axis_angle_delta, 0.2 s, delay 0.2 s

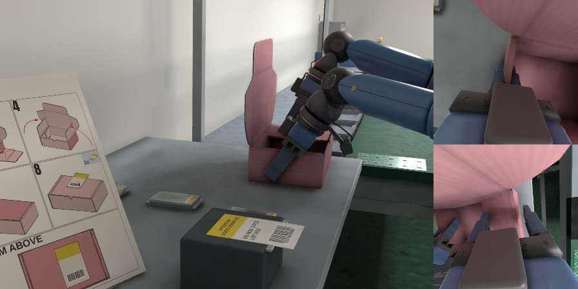R 537 -133 78, 42 24 -88, 14 -97 -20, 74. L 503 76 27, 55 9 -83, 16 -99 0, 13. Base. Camera 158 1086 358, 41 -87 -25, -90 -43 2

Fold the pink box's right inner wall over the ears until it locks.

right position: -0.1 -0.6 -3.3; rotation: -0.72 -0.69 -0.05 13.9; gripper: 6.0
left position: 0.0 0.0 -0.4; rotation: 0.24 -0.97 -0.10 1.6; gripper: 0.9
base: 0.0 0.0 0.0
